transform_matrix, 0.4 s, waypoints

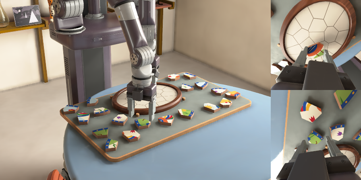R 514 -153 58, 0 0 -100, -87 -50 0, 68. L 342 5 74, 1 0 -100, -84 -55 -1, 54. Base. Camera 1406 -834 688, -73 53 -43, 59 81 0
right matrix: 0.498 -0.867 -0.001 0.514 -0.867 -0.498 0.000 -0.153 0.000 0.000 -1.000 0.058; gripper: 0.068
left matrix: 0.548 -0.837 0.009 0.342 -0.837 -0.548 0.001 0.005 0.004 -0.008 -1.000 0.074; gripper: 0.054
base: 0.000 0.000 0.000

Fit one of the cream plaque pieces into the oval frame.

left matrix: 0.503 -0.864 0.005 0.323 -0.864 -0.503 -0.005 -0.009 0.007 -0.002 -1.000 0.067; gripper: 0.045
